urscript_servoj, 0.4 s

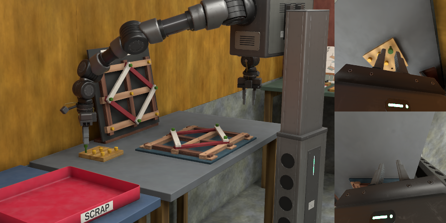R joints 76 29 -120 132 -69 -33 75, 300 -220 933, 0 0 -100, -91 -42 0, 33. L joints 71 48 -125 41 -45 24 -25, 503 629 870, 0 0 -100, 84 -54 0, 26. Torso joints 904. Base. Camera -1155 1900 1432, 67 -71 -21, -73 -69 0
servoj([1.3244, 0.5144, -2.0953, 2.3061, -1.2096, -0.5846, 1.3043]) # right
rq_move(178) # right
servoj([1.2451, 0.8339, -2.1751, 0.7147, -0.7879, 0.4243, -0.4384]) # left
rq_move(195) # left
set_torso([0.904])
set_base([0.000, 0.000, 0.0000])

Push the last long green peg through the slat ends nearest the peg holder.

servoj([1.3242, 0.5147, -2.0956, 2.3069, -1.2097, -0.5855, 1.3047]) # right
servoj([1.1970, 0.7960, -2.1795, 0.6392, -0.7571, 0.4602, -0.4358]) # left
rq_move(194) # left
set_base([0.000, 0.000, -0.0001])
